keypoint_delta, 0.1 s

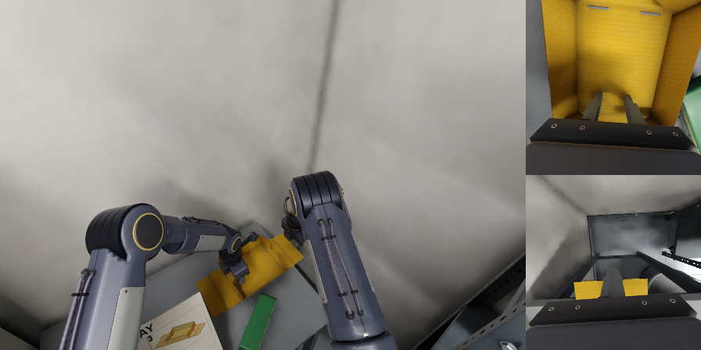R 127 788 565, 8 100 5, 59 -1 -81, 0. L -84 780 433, 9 99 6, 57 0 -82, 40. Base. Camera 794, 0 62 79, 100 0 0

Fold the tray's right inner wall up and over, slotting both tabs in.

R498491499495500502500500495 L500513499500499500500500500 B500500500
